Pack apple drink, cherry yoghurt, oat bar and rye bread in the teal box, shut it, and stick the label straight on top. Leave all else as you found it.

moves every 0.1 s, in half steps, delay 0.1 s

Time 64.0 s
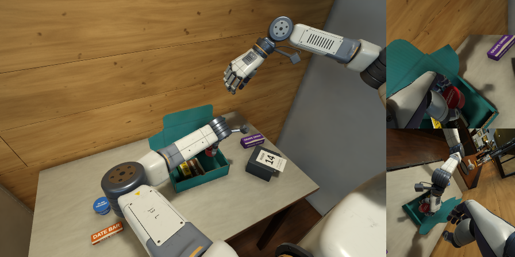C541 R542590408487595529418506443025t515527624i521567625m504567625r487568622l473569610e639558380 L521653392499600500514500401049t515485624i521421625m504421625r487427621l473425609e465600310

L499578497
L500576500e511536493
L500564500e509524496
L502548501
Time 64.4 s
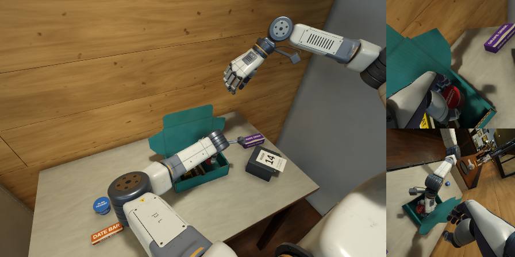C541 R542590408487595529418506443025t515527624i521567625m504567625r487568622l473569610e639558380 L521668392500600500514500401049t515485624i521421625m504421625r487427621l473425609e466607308

L502534501
L501528498t500494500i500504500m500502500
L501516498t500498500i500501500m500501500
L498506499t500501500i500499500m500499500r500499500l500499500
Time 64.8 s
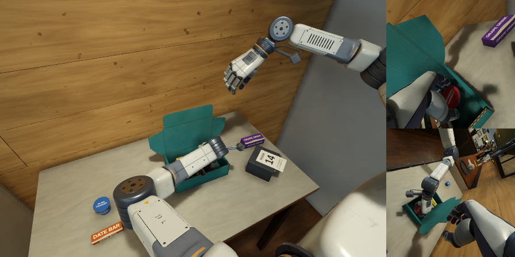C541 R542590408487595529418506443025t515527624i521567625m504567625r487568622l473569610e639558380 L521675392500600500514500401050t515486624i521421626m504421626r487427621l473425609e468611308

Lt500503500i500497500m500497500r500496500l500496500
Lt500505500i500495500m500495500r500494500l500494500
L500500500t500508500i500492500m500493500r500487500l500488500
Lt500505500i500495500l500490500
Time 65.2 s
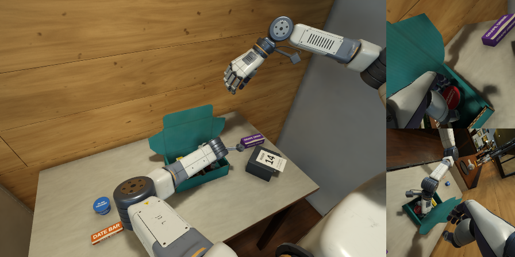C541 R542590408487595529418506443025t515527624i521567625m504567625r487568622l473569610e639558380 L521675392500600500514500401057t515490624i521417626m504417626r487423621l473420609e468611308

hold
Ll500498500
hold
hold
R500528500503492499500t500488500i500511500m500512500r500511500l500512500 L498478496501512503500
